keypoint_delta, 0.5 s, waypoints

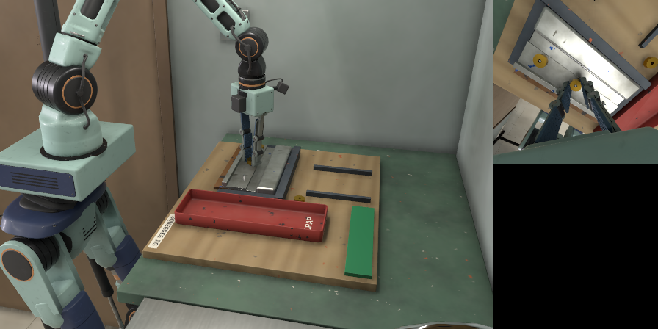R 13 569 1207, 0 100 0, 63 0 -78, 23. Base. Camera 644, 0 44 90, 100 0 0

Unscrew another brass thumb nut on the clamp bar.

R498500500493500456507500544 B500500500
